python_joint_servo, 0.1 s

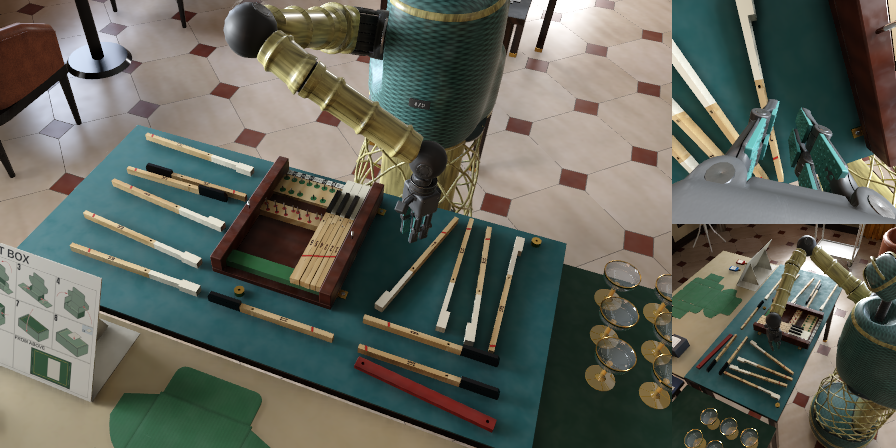R joints 118 18 61 118 -74 -62 -44, 569 73 905, 2 -2 -100, -72 -69 0, 26. Torso joints 588. Base. Camera 1642 158 2050, -66 -18 -73, -28 96 2
arm.servo_j([2.063, 0.307, 1.061, 2.060, -1.295, -1.086, -0.772])
arm.gripper.move(0.026)
torso.move(0.588)
base.move(0.000, 0.000, 0.000)

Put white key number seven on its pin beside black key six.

arm.servo_j([2.010, 0.259, 1.093, 2.036, -1.323, -1.090, -1.036])
